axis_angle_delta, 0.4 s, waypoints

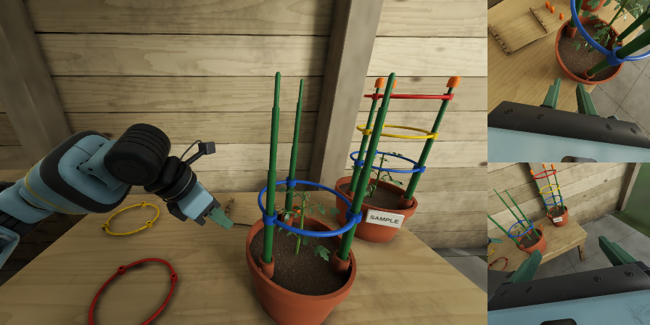R 235 -396 1202, 88 21 -43, 24 -97 2, 110. L 482 252 935, 53 -27 -81, -43 -90 3, 30. Base. Head 32 22. Camera 239 49 1189, 79 49 -37, 52 -85 0

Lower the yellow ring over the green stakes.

right position: 0.0 0.0 0.0; rotation: -0.45 0.53 -0.72 0.1
left position: 4.9 10.2 -11.4; rotation: 0.40 0.17 0.90 4.6; gripper: 3.1
base: 0.0 0.0 0.0
